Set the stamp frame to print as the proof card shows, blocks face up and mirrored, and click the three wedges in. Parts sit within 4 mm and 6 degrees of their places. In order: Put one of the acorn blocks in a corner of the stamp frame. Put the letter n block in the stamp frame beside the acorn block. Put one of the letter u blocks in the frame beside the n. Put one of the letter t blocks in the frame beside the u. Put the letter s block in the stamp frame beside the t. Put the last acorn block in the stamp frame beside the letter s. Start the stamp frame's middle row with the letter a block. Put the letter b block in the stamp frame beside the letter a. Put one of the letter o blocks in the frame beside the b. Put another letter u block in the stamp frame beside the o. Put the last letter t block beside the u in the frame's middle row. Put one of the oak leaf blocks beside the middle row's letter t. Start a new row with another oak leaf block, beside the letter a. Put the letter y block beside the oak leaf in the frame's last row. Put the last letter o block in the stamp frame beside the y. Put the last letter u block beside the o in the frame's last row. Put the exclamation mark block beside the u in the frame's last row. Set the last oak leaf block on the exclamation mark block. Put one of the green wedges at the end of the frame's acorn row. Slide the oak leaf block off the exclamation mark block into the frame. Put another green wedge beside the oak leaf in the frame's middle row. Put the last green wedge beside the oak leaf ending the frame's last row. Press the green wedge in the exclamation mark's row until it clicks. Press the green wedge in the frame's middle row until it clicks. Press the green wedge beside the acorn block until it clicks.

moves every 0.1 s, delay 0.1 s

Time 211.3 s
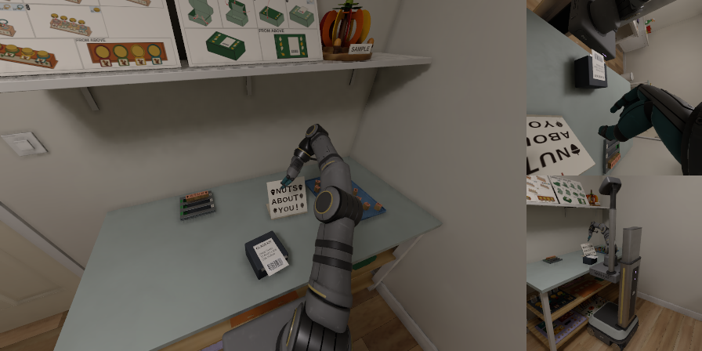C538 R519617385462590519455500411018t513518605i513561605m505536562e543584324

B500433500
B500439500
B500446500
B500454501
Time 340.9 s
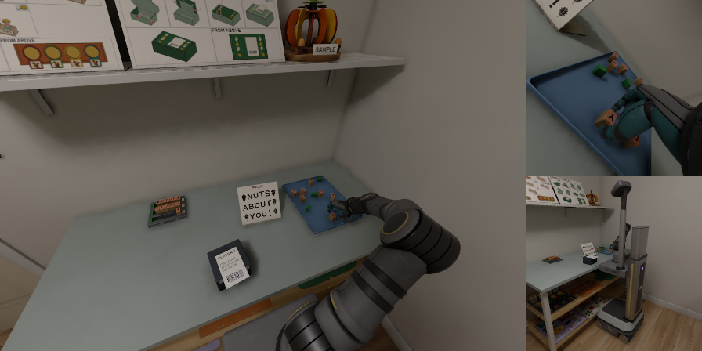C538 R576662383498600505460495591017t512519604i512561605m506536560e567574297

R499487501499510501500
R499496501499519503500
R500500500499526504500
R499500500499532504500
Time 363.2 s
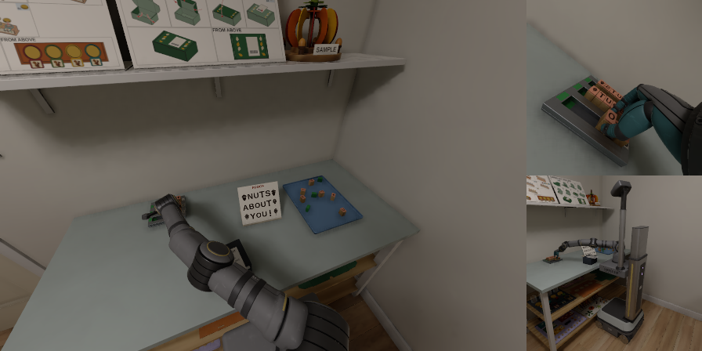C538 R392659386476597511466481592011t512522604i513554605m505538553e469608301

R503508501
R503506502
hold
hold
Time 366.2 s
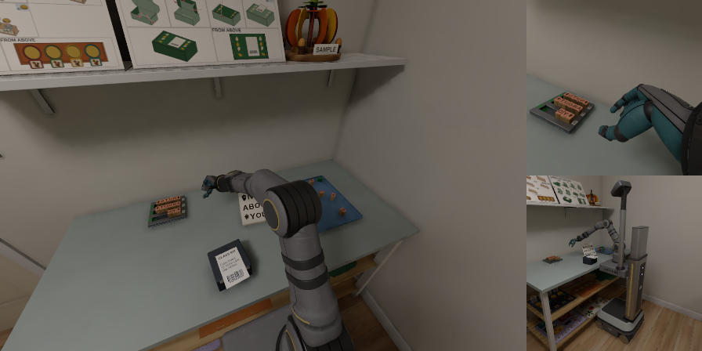C538 R440629387441580494466481592018t513518604i513561606m505537561e514563306

R575471503494497512500
R576475503495498511500
R578481503495498510500
R579488503496498508500
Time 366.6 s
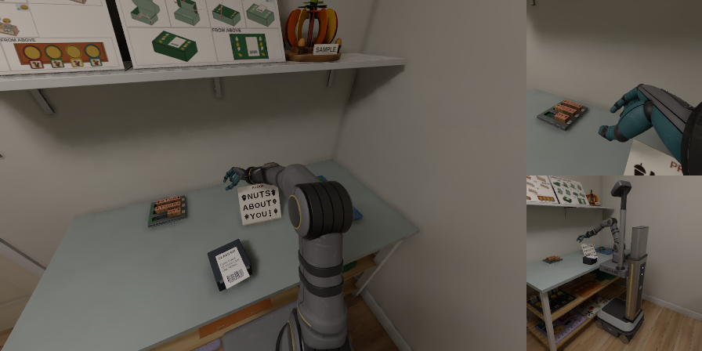C538 R465619387430570488465482592018t513518604i513561606m505537562e523559301

R579494503497498506500
R578497502498499504500
R578499502498499502500
R577502501499500500500
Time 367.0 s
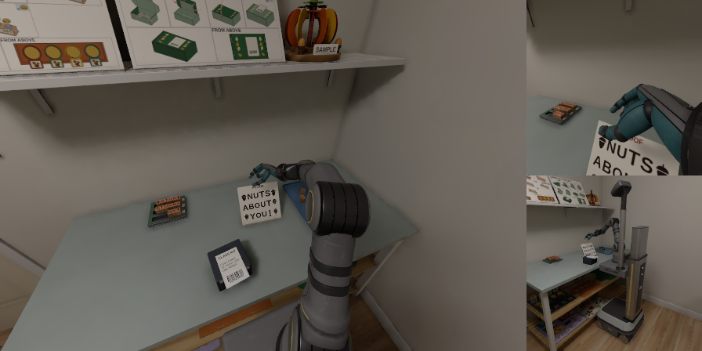C538 R492615388425564484465482592018t513518604i513561606m505537562e531560302

R577506502499500498500
R575512501500500496500
R574518501501500495500
R571524501502501494500
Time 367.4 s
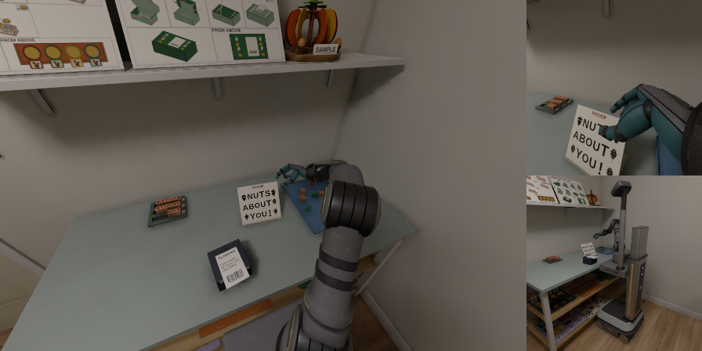C538 R515616389425564483465483592018t513518604i513561606m505537562e538564306

R569529501503501493500
R568532501503501491500
R568533501503501490500
R567533501504502489500
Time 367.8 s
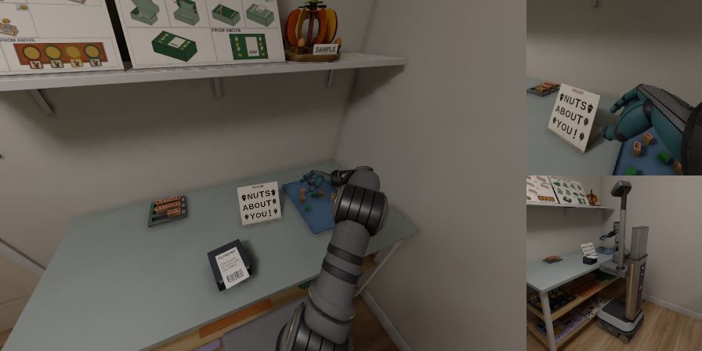C538 R543626390431571486464483592018t513518604i513561606m505537562e547571312

R567534501504502488500
R566534500504502488500
R566535500504502487500
R561535500505502488500
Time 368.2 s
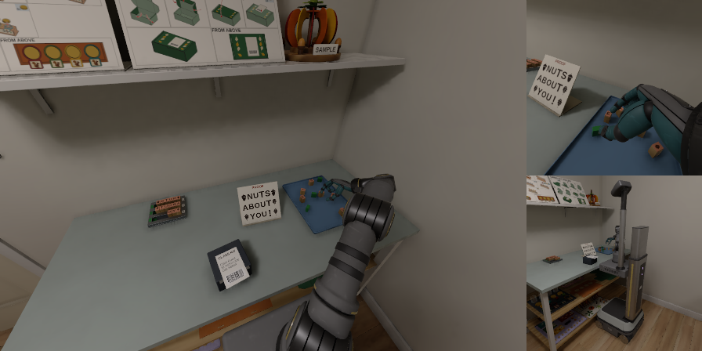C538 R567638390441580491464484592018t513518604i513561606m505537562e557583316

R555535500504502488500
R542531501504502491500
R529525501502502493500
R517517501502501496500
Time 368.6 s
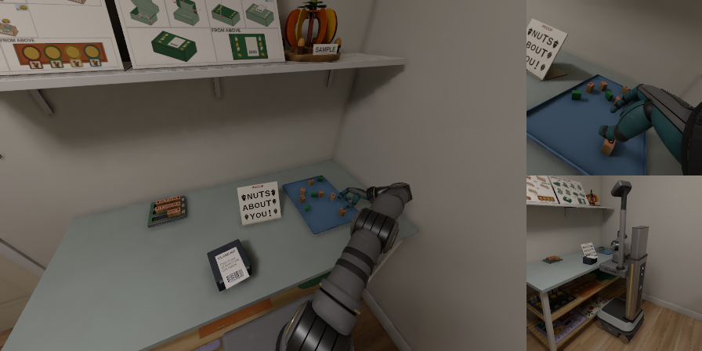C538 R587651390452588496463484592018t513518604i513561606m505537562e567597317

R508509501
hold
hold
R499499500
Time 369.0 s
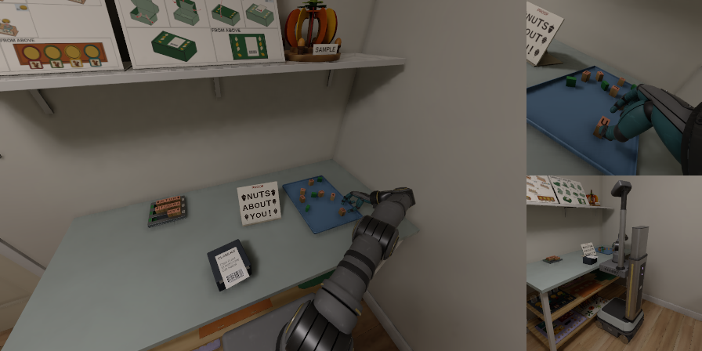C538 R592655391455589498463484592018t513518604i513561606m505537562e569603317

hold
hold
hold
hold
hold
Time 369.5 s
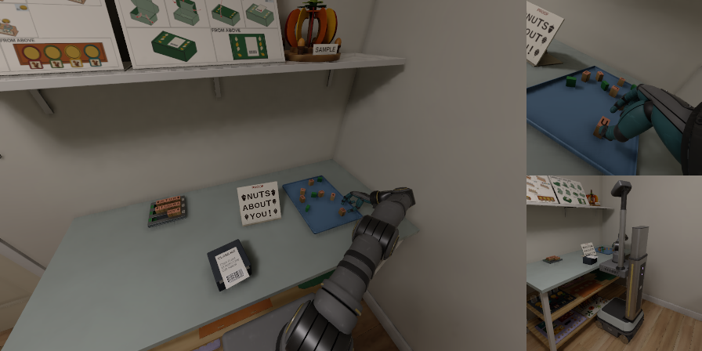C538 R592655391455589498463484592018t513518604i513561606m505537562e569602317

R499500500
R498500500
hold
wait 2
R498508502
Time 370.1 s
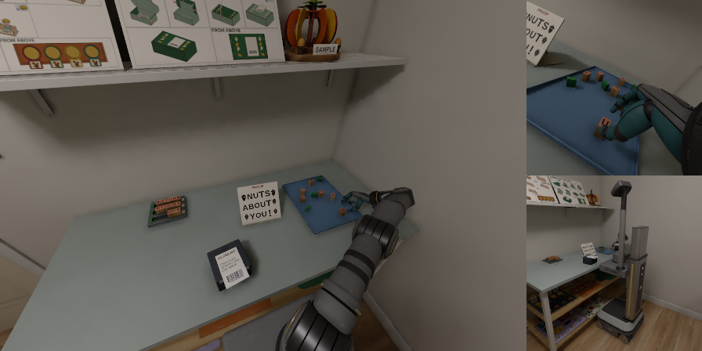C538 R591655391455589498463484592018t513518604i513561606m505537562e569601317

R496516503
R495520503
R497517502t500502500i500496500
R498510501t500505500i500494500
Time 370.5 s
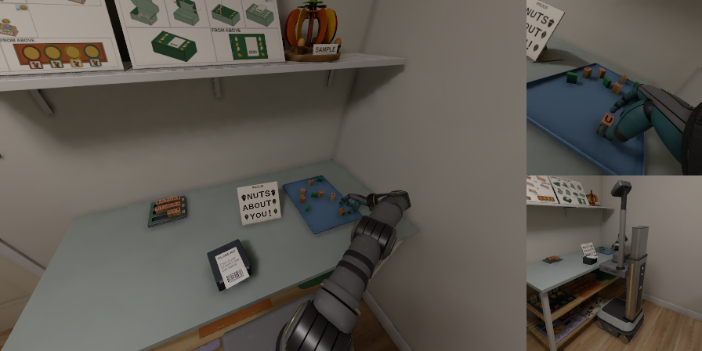C538 R590660391455589498463484592018t513518604i513561606m505537562e569603317

R499505500i500494500
Rt500504500i500495500
Rt500501500i500497499
Rt500505499i501493498
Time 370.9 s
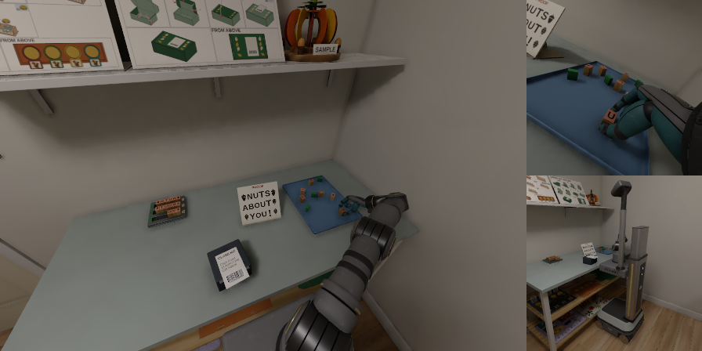C538 R590662391455589498463484592012t513522605i513556606m505537562e569604318

Rt501509498i502489497m500500497
hold
R500498500t500510497
R500493500m500500497
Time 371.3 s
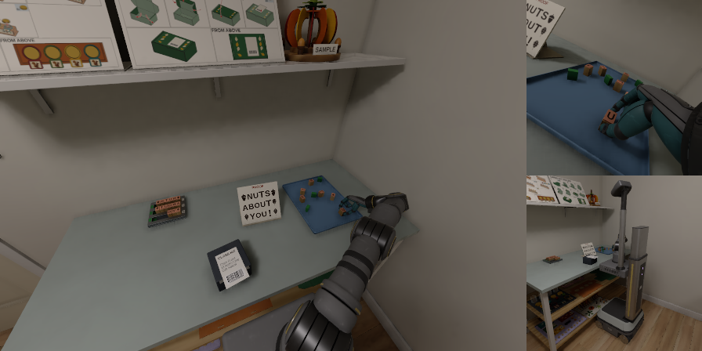C538 R590662391455589498463484592011t513522605i513554605m505537560e569604318

R500485500
R500474500t501510498m500500497
R498467500
R492466500
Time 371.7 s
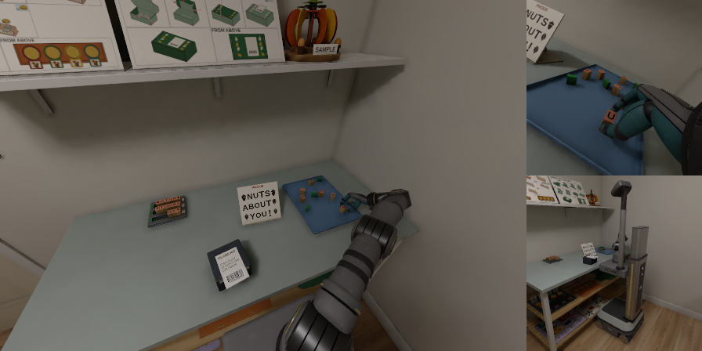C538 R590658391455589498464484592011t512522604i514554606m505537557e568602317

R483470500t502510498m500500498
R468470500e474456499
R453467500
R441464499499500500500m500501498
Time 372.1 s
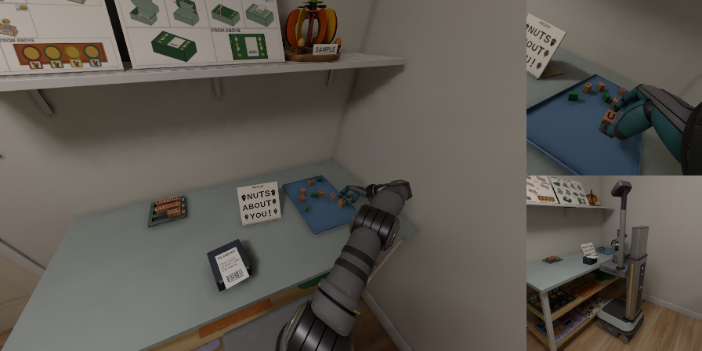C538 R583646391455589498464484592011t513522604i514554606m505537554e564592316

R434464498
R432466498
R430467498
R430468498
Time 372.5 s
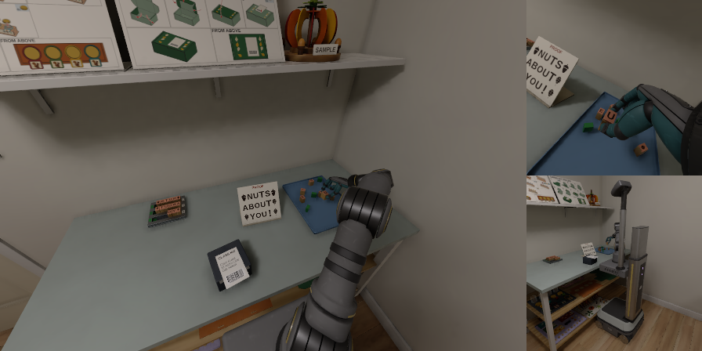C538 R561634391456590498464484592011t513522604i514554606m505538553e550573312

R430468498
R430469498
R429470498
R427475498
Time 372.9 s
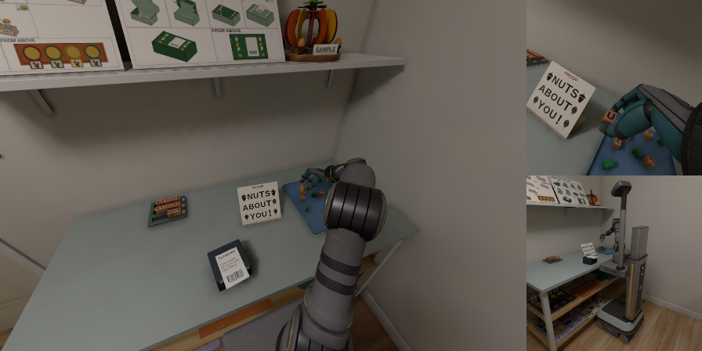C538 R540624390456590498464485592011t513522604i514554606m505538553e538561303

R426481498
R425488498499500500500
R425494498
R424497499
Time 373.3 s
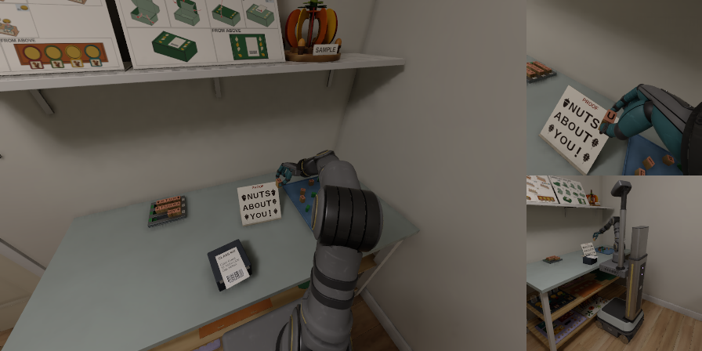C538 R511616389456590497464485592011t513522604i514554606m505538553e530556295

R423499499
R424500499
R424502498
R425506498500500500500
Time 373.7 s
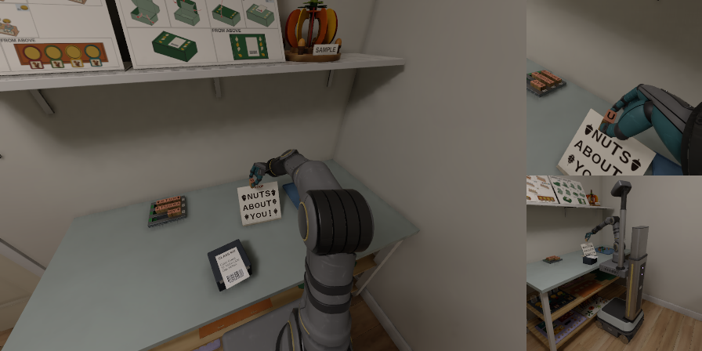C538 R488616388456590496464486592011t513522604i514554606m505538553e524555292

R424511498
R426517498
R427521499
R428525498
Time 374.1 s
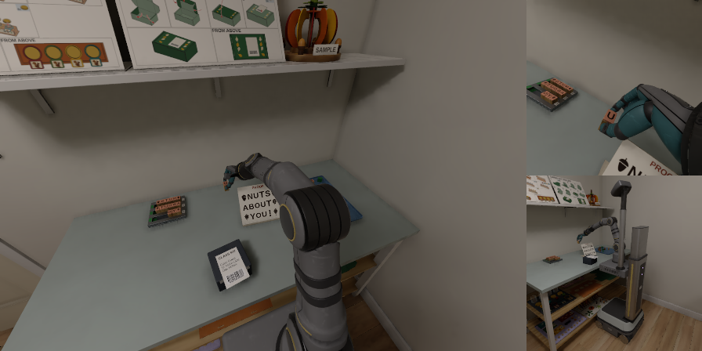C538 R458620387456590496464486592011t513522604i514554606m505538553e518557296

R429527498
R429527498
R429527499
R429527499500500500500
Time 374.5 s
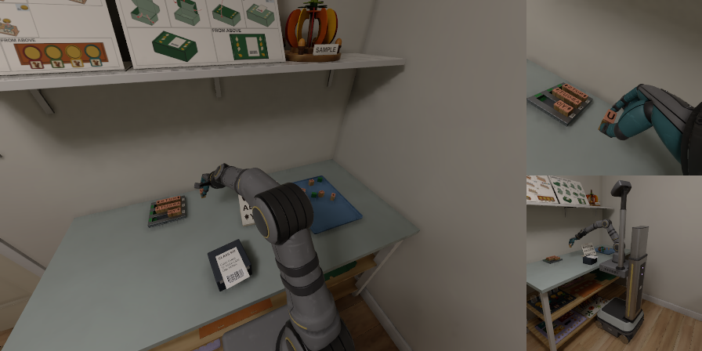C538 R436628386456590496464486592011t513522604i514554606m505538553e507563302

R429528499
R430529499
R432529499500501500500
R438529500
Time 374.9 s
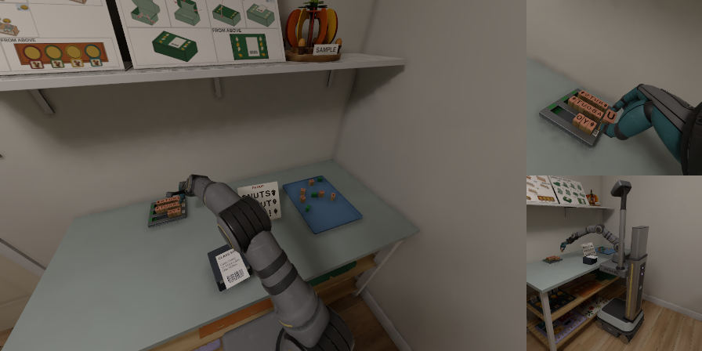C538 R408639385456590495463487592011t513522604i514554606m505538553e490575306

R447528500
R462524499501500500500
R476519499
R488511500
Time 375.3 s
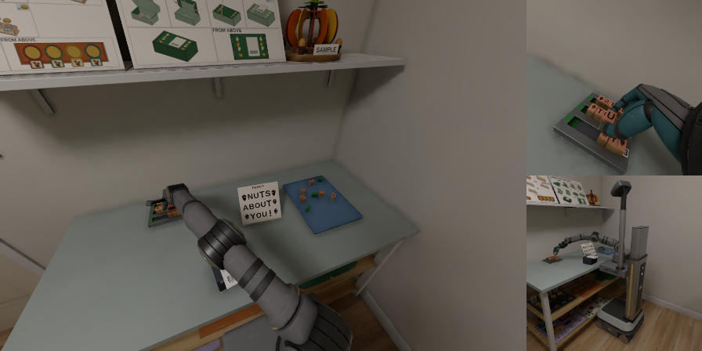C538 R391649384457590496464487592011t513522604i514554606m505538553e477595307

R495505501
hold
R501500501t502510497i500491497
hold
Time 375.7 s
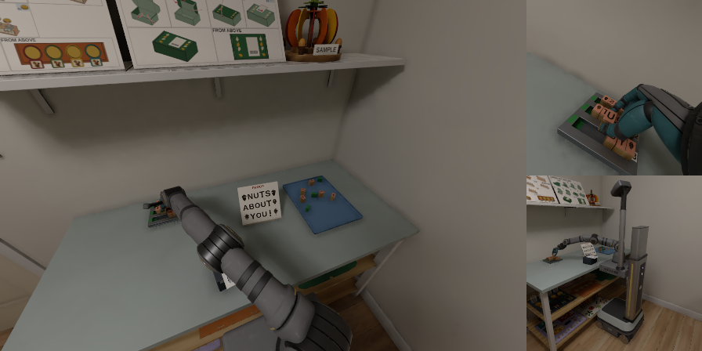C538 R388651384456590496464486592011t513522604i514554606m505538553e475601308

hold
hold
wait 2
R502499500
R503498501
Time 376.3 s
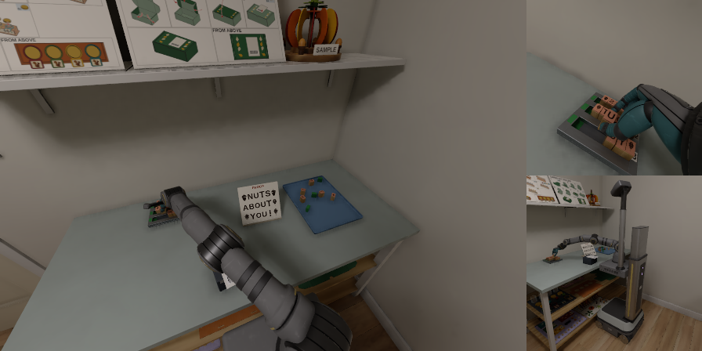C538 R388651384456590496464486592011t514523604i513554605m505538553e475601308

hold
hold
R501499500
hold
hold
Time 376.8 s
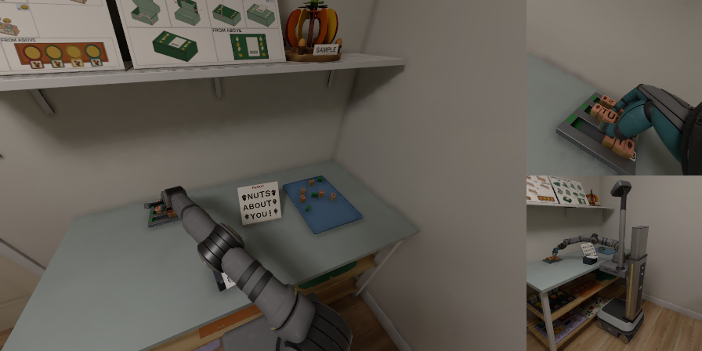C538 R389651384456590496464486592011t514523604i513554605m505538553e475600308

R500508499501499500500t500509498
R499515499501498499500
R499519499501498499500
R500516500
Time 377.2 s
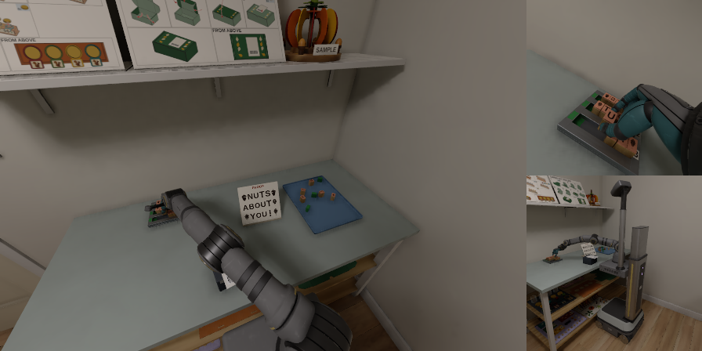C538 R388654384457590496462486592011t514522604i513554605m505538553e475601308

R501512500
R501508500
R501508500
R502509501
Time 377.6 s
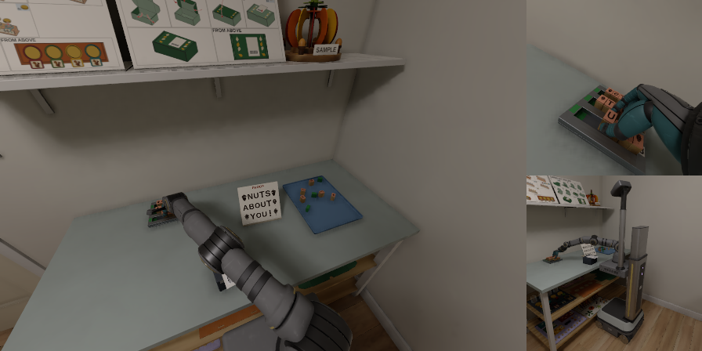C538 R388659384457590496462486591012t514522604i513554605m505538553e475603308

R503508501
R504507501t499509498i502490498
R503503501
R503502501
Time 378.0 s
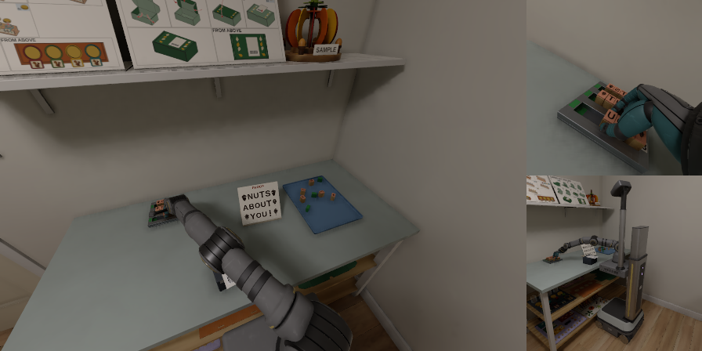C538 R389661384457590496462486591011t514523604i513555605m505538553e475604309

hold
hold
R501500500
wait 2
Rt499505499i500495499
Rt500499500i500499500
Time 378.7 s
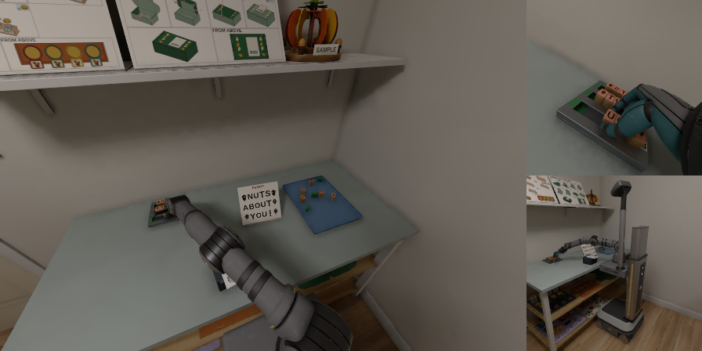C538 R389662384457590496462486591011t514523604i513555606m505538553e475604309

Ri500501500
Rt500498500i500501500
Rt499497500i500502500
Rt499496500i500502500
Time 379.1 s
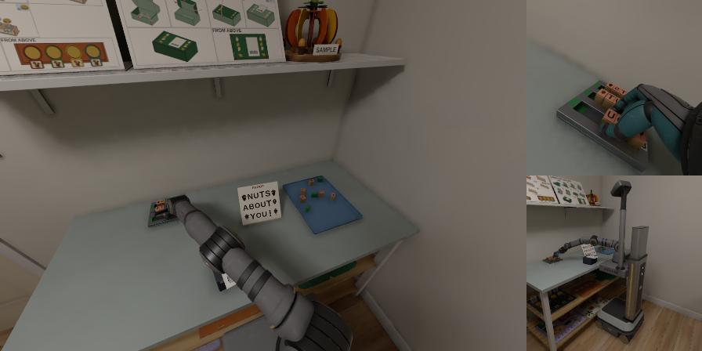C538 R389662384457590496462486591013t514522604i513557606m505538553e475604309

Rt499495500i500503499
Rt499495500
Rt499495501
hold
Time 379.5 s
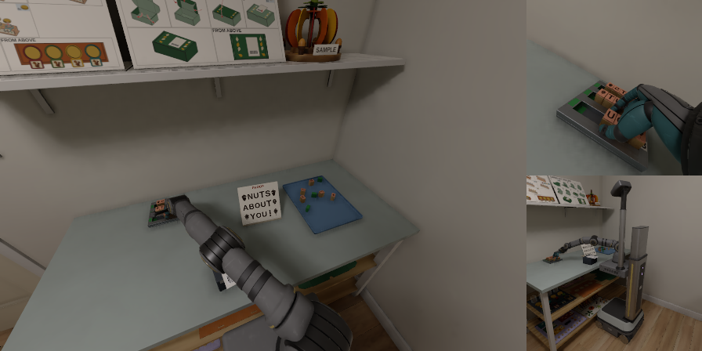C538 R389662384457590496462486591017t514519604i513560605m505538553e475604309

R501493500t499496501
R501482500t499496500
R504473501t499496500i500501500m500499504
R511471503501499499500t500501500m500498506
R524471506501497497500t500503500m500499507
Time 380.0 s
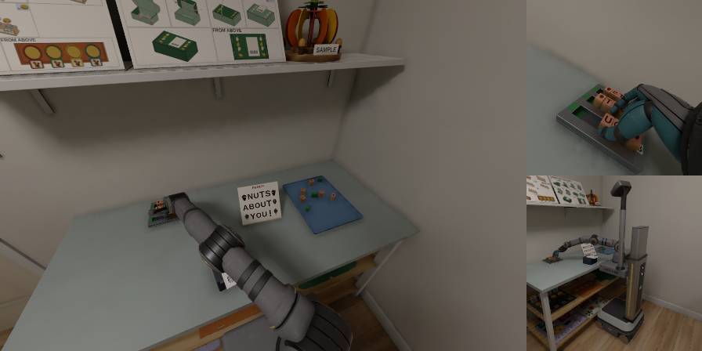C538 R389657384457590496462486591022t513515605i513560605m505538553e475601308

R539469510502494494500m500500506
R552466513502493492500
R561465514502491491500e532457503
R565466515503491490500m500500501
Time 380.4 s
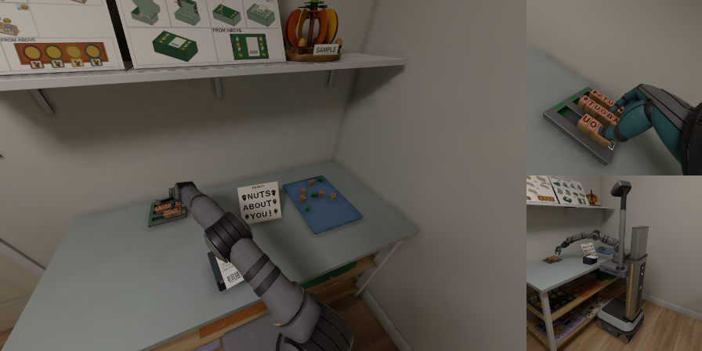C538 R401647387463593496456486589019t513518605i513561605m505537561e481589309

R568467516503490490500i500499500
R568468516504491490500m500500501
R568468516504490490500
R568469516504490490500
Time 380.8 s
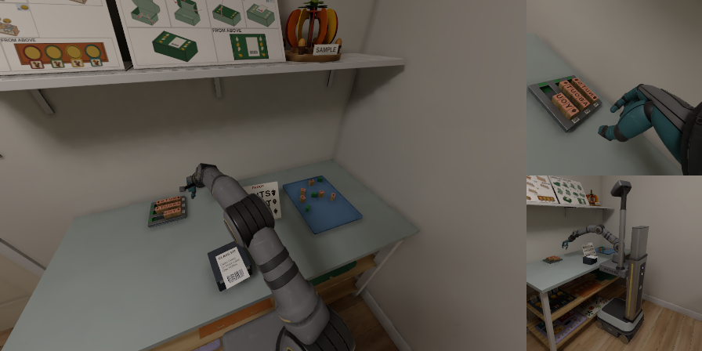C538 R424636393474596497445488583018t513518605i513561605m505537562e493576310

R568469516504490490500
R568470516505491491500
R568470516505491491500
R569473516505490491500
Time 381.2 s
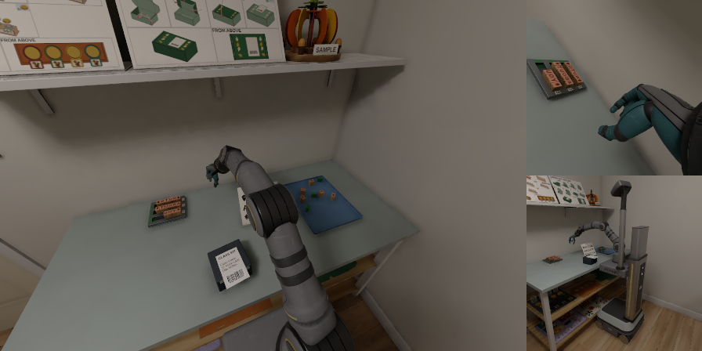C538 R447625399485599500435490575018t513518605i513560605m505537562e505569310

R571478517506490491500
R572485517506489491500
R573492517507489491500
R573497516507489491500
